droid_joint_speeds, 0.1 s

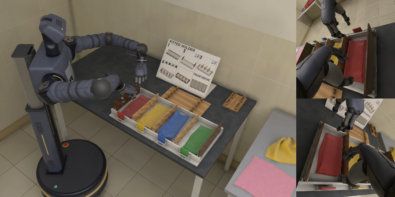R joints 117 25 -125 124 -123 45 -97, 452 -18 141, -2 -1 -100, 85 53 -3, 48, tips 15 15 125, 24 78 126, 6 78 126, -10 40 66, -21 39 59. L joints 72 44 -69 92 105 -75 -51, 520 142 148, 1 3 -100, 8 100 3, 50, tips 15 -14 124, 24 -79 125, 7 -79 125, -10 -40 66, -21 -39 60. Torso joints 681. Base. Camera 512 -1374 1336, 4 75 -66, 100 -3 2

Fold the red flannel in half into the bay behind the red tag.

[0.25, 0.40, -0.13, 0.18, 0.13, -0.13, -0.34, 0.42, -0.001, -0.015, 0.000, 0.000, 0.013, 0.000, 0.000, 0.016, 0.000, 0.000, 0.000, 0.000, 0.000, 0.000, 0.000, 0.11, 0.33, -0.09, 0.44, -0.07, 0.31, 0.62, 0.40, 0.000, 0.015, 0.000, 0.000, -0.014, 0.000, 0.000, -0.015, 0.000, 0.000, 0.000, 0.000, 0.000, 0.000, 0.000, 0.000, 0.000, 0.000, 0.00]
